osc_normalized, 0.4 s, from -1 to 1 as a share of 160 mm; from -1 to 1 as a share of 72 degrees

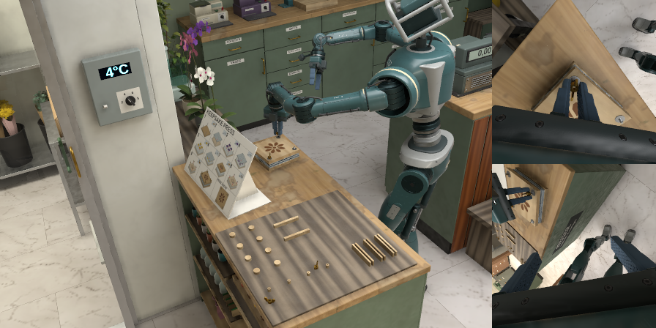R 526 -93 1069, -16 55 -82, 19 -80 -57, 110. L 571 176 943, 1 0 -100, -100 -6 -1, 13. Base. Camera -494 1814 2034, 51 -67 -54, -82 -56 -9

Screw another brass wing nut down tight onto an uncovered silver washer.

[0.000, 0.000, 0.000, 0.000, 0.000, 0.000, -1.00, -0.005, -0.010, -0.026, 0.000, 0.000, 0.000, 1.00, 0.000, 0.000, 0.000]
